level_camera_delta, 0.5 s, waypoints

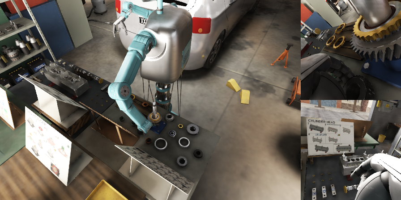R -267 687 1347, 13 87 -48, -97 0 -26, 54, tips 15 0 124, 15 94 125, 6 44 74. L -105 1080 704, 0 100 0, 48 0 -88, 60, tips 15 -10 125, 23 -84 125, 7 -85 125. Base. Camera 1105, -3 74 68, 100 4 0

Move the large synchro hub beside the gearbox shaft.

R500500500500500500499t500500500i500500500m500500500 L501503500500500500488t500499500i500501500m500501500 B500500500
